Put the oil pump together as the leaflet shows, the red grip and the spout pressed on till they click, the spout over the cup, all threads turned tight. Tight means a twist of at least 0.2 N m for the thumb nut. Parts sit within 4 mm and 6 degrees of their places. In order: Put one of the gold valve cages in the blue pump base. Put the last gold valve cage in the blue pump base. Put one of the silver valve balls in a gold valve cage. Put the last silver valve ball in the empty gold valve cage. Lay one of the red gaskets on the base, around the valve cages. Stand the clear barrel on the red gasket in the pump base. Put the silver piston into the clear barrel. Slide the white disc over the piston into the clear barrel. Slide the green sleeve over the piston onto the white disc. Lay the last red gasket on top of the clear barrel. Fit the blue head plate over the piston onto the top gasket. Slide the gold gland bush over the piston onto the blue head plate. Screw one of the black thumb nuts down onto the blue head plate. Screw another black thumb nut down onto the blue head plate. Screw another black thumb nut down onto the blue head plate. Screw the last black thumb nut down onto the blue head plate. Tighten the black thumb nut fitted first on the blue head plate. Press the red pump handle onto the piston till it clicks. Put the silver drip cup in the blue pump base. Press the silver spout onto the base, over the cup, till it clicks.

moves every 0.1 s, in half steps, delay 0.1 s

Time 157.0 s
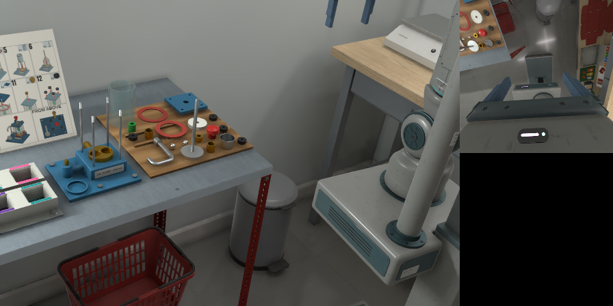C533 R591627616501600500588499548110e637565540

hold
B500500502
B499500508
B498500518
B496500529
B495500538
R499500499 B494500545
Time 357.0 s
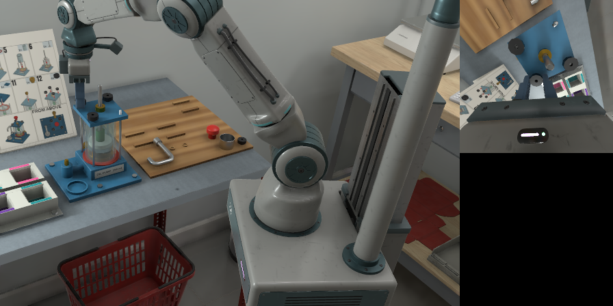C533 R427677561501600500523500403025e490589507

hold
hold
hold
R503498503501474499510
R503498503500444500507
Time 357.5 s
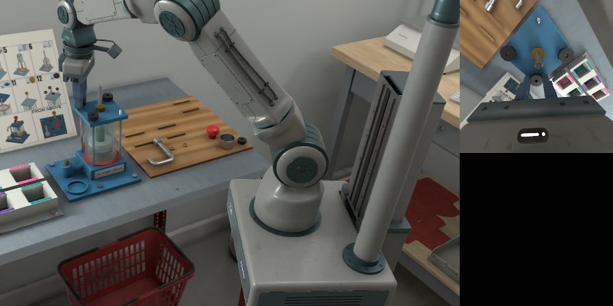C533 R427677561501600500496500400025e489589506

R503498503500410500500
R500500500500390500500
R499502499500380500500
R500500500500378500500
R501500501500376500500
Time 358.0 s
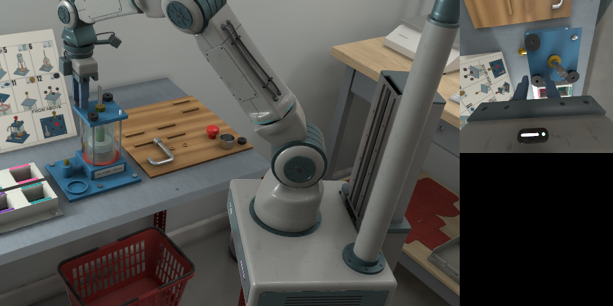C533 R427677561501600500565500424032e493587511

R501500499500376500500
R500500497500378500500
R500500500500378500500
R500500500500378500500
R500500500500378500500
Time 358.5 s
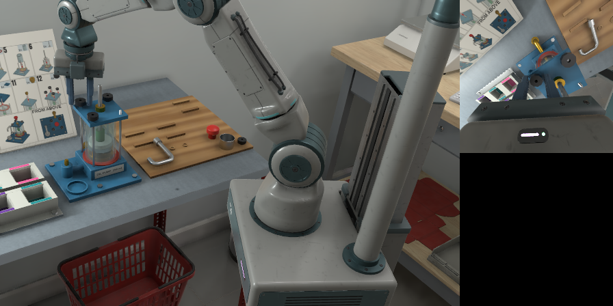C533 R427677561501600501598499520032e496585518

R500500500500378500500
R501500501500376500500
R501500501500376500500
R500498500500378500500
R500500500500378500500
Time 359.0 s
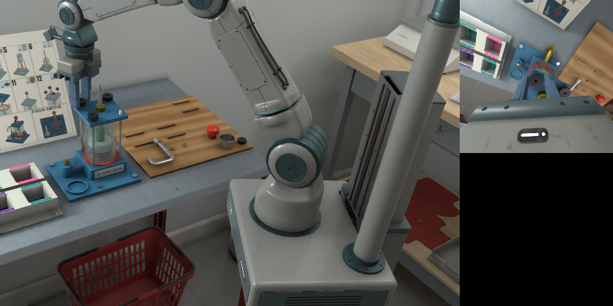C533 R427677561501600500529499596032e500584525

R500500500500378500500
R501500501500378500500
R500500500500378500500
R500500500500376500500
R500500500500376500500
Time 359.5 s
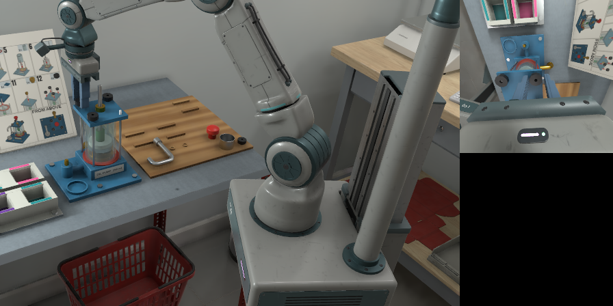C533 R427677561501600500439500579032e502585531

R500500500501378501500
R500500500501382501500
R500500500500398500500
R500500500500426500500
R500500500500482500500
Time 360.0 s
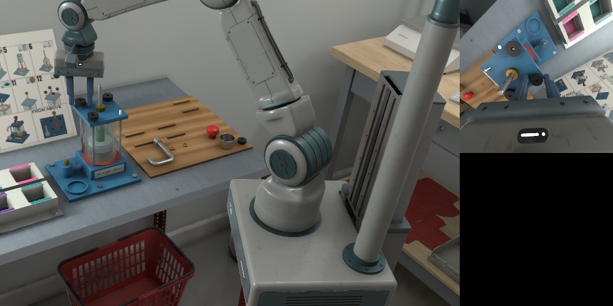C533 R427677561500600501402501480032e505585537

R500500497500536500488
R499500499500582500500
R500500500500606500500
R500500500500618500500
R500500500500622500500
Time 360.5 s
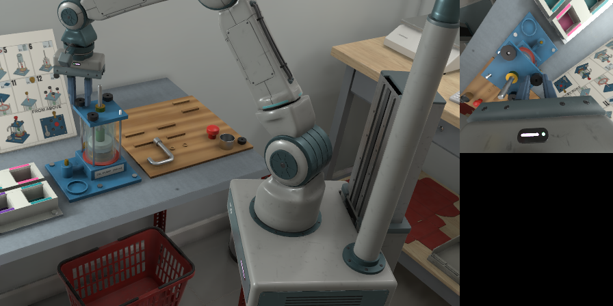C533 R427677561500600501400500502024e504585535

R500500500500622500496
R500500500500622500500
R500500500500622500500
R499500501500622500500
R499500501500620500500
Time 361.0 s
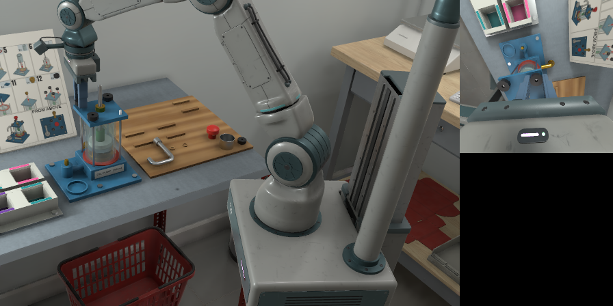C533 R427677561501600501462500592024e501584528

R499500501500620500500
R500500503500622500500
R500500503500622500500
R499500504500622500500e491502483
R499500504500622500500
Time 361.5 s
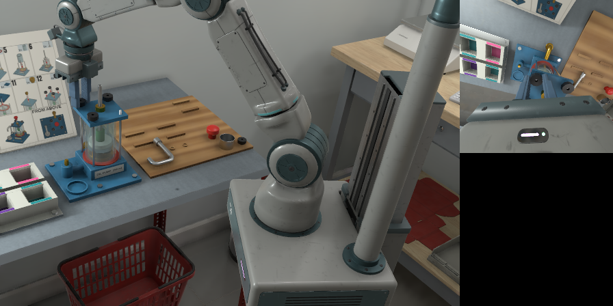C533 R427677561501600501561499579024e498585522

R500500506500622500500
R500500506501620501500
R500500506501620501500
R501500504500622500500
R501500504500622500500
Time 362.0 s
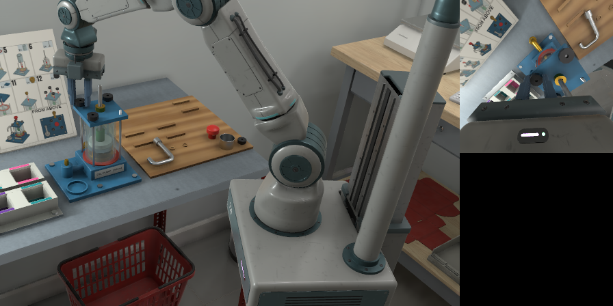C533 R427677561501600500600499498024e495586516

R501500504500622500500
R501500504501622499500
R503500506501622499500
R503500506501622499500
R503500506500618500500
